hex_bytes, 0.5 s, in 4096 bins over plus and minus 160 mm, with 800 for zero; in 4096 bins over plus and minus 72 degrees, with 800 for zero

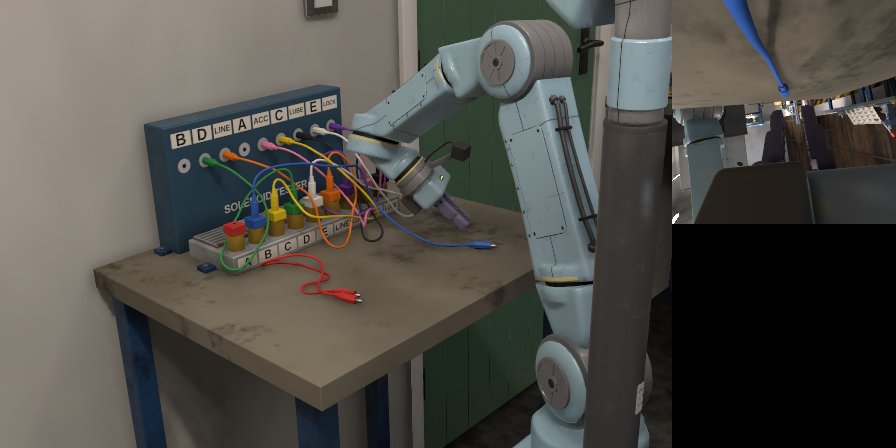R 179 456 1226, 68 71 -18, 25 1 97, 18. Camera 504, -2 34 94, 100 5 0

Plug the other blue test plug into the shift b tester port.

8327BD9F781080881EBF7
